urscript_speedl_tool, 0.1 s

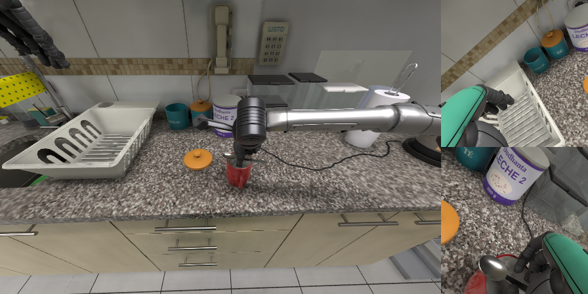R 63 319 331, 0 100 1, 24 -1 97, 7, tips 17 31 106, 18 63 108, 7 43 74, -10 40 65, -21 39 59. L -300 50 257, 0 100 0, 3 0 -100, 96, tips 15 12 123, 21 -106 124, 4 -106 125, -13 -107 122, -28 -104 102. Camera 1308, 0 63 78, 100 0 0

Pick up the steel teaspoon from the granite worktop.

speedl(in_tool([-0.002, -0.009, -0.096, 0.00, 0.00, 0.00]), a=5) # right
rq_move(235) # right
set_thumb([0.000, 0.000, 0.000]) # right
set_index([0.000, 0.000, 0.000]) # right
set_middle([0.000, 0.000, 0.000]) # right
set_ring([0.000, 0.000, 0.000]) # right
set_little([0.000, 0.000, 0.000]) # right
speedl(in_tool([0.000, 0.000, 0.000, 0.00, 0.00, 0.00]), a=5) # left
rq_move(0) # left
set_thumb([0.000, 0.000, 0.000]) # left
set_index([0.000, 0.000, 0.000]) # left
set_middle([0.000, 0.000, 0.000]) # left
set_ring([0.000, 0.000, 0.000]) # left
set_little([0.000, 0.000, 0.000]) # left
